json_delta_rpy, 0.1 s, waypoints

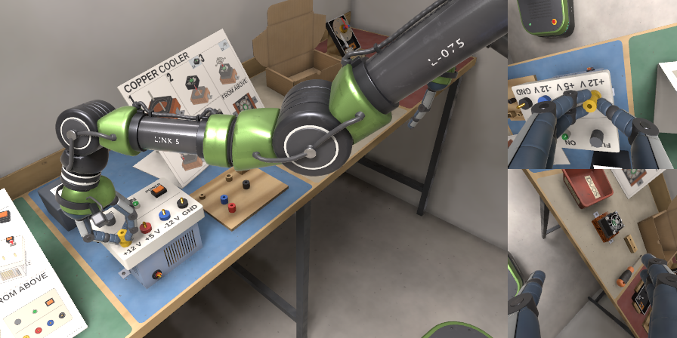R 491 -79 172, 57 14 -81, 80 -30 51, 126, tips 0 -75 146, 12 74 147, -12 74 147. L 528 663 143, -3 -23 -97, 11 97 -23, 6, tips 0 13 145, 12 -10 147, -12 -11 146. Base. Camera -64 722 703, 66 -41 -63, -57 -82 -7

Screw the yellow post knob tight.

{"right": {"position": {"x": -0.6, "y": -1.2, "z": -0.4}, "rotation": {"roll": 0.0, "pitch": 0.0, "yaw": -0.1}, "index": {"index_x": 0.0, "index_y": -0.1, "index_z": 0.0}, "middle": {"middle_x": 0.0, "middle_y": -0.1, "middle_z": 0.0}}, "left": {"position": {"x": 0.5, "y": 0.1, "z": 1.4}, "rotation": {"roll": 0.3, "pitch": -0.3, "yaw": -26.0}, "grip": 0.00, "thumb": {"thumb_x": 0.0, "thumb_y": -12.7, "thumb_z": -5.2}, "index": {"index_x": 0.0, "index_y": 10.0, "index_z": -4.4}, "middle": {"middle_x": 0.0, "middle_y": 7.9, "middle_z": -3.7}}, "base": {"forward": 0.2, "left": -0.1, "turn_left": 0.0}}
